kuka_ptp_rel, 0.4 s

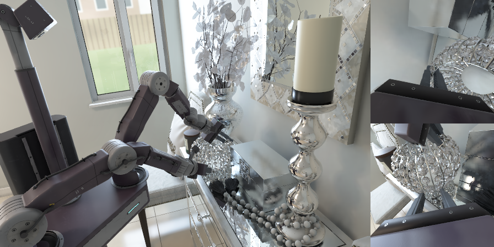R joints -70 70 59 98 19 68, 219 496 43, -4 82 -57, 100 5 0, 46. L joints 73 31 116 129 19 -61, 279 669 118, 45 59 -67, -50 -46 -73, 11. Torso joints 612. Camera 698 -363 672, -50 78 -37, 86 51 -10

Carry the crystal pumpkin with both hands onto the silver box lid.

R: PTP_REL {A1 -1.11, A2 -6.56, A3 6.45, A4 1.19, A5 -1.24, A6 -0.26}
L: PTP_REL {A1 1.03, A2 -6.24, A3 2.34, A4 -9.95, A5 -1.81, A6 9.69}
L: GRIP(0.0)
